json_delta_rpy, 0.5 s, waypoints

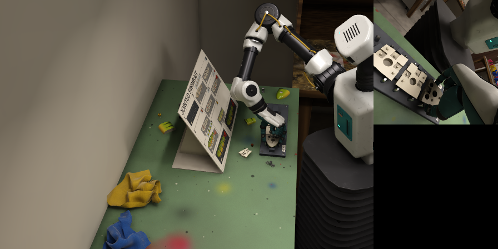R 262 -197 33, 11 20 -97, -86 52 1, 30, tips 16 15 125, 15 75 125, 7 45 63, -10 43 56, -22 42 51. Base. Camera 952 1013 1226, -22 -75 -63, -95 32 -5

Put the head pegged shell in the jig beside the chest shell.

{"arm": {"position": {"x": 0.1, "y": 0.3, "z": -6.7}, "grip": 0.15, "thumb": {"thumb_x": 0.6, "thumb_y": 8.8, "thumb_z": -1.6}, "index": {"index_x": 0.8, "index_y": -8.5, "index_z": -1.2}, "middle": {"middle_x": 0.0, "middle_y": 0.0, "middle_z": -0.1}, "ring": {"ring_x": -0.3, "ring_y": -0.6, "ring_z": 0.3}, "little": {"little_x": 0.7, "little_y": -0.8, "little_z": 0.6}}, "base": {"forward": -0.2, "left": -0.6, "turn_left": 0.0}}
